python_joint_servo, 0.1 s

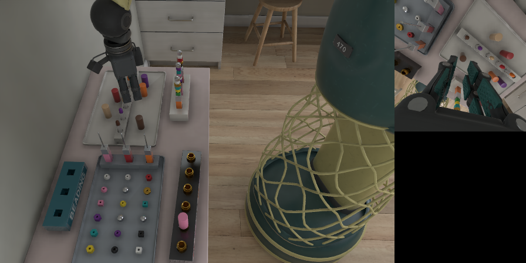R joints 135 19 18 113 -48 -36 44, 683 -198 178, -1 0 -100, -3 -100 0, 23. Torso joints 672. Camera 716 446 796, -20 -57 -79, -94 34 0
arm.servo_j([2.354, 0.337, 0.318, 1.964, -0.841, -0.630, 0.765])
arm.gripper.move(0.023)
torso.move(0.672)

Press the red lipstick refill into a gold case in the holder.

arm.servo_j([2.372, 0.398, 0.254, 1.957, -0.848, -0.640, 0.775])
